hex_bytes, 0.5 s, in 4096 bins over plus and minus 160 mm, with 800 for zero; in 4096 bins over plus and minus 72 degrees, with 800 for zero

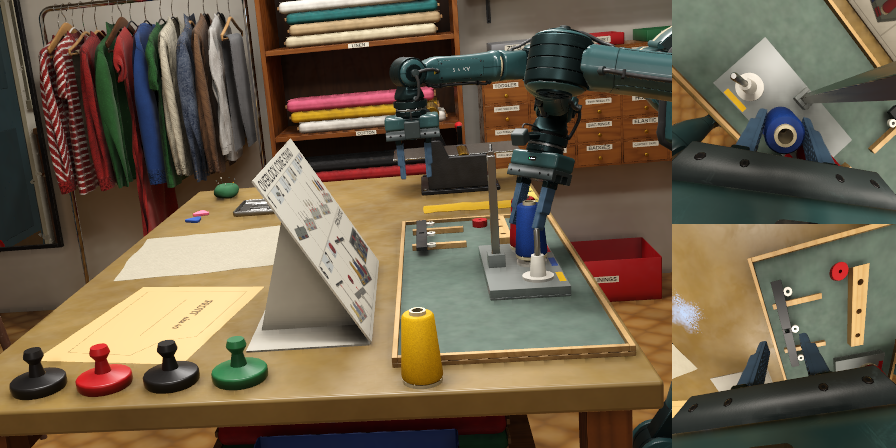R 138 322 1709, 1 100 1, 100 -1 -9, 42. L 302 370 1405, -32 93 -19, -51 0 86, 47. Base. Camera 476, -2 24 97, 100 10 0

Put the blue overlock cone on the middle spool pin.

8008008008008008009D17D980584E800800800A03800800800
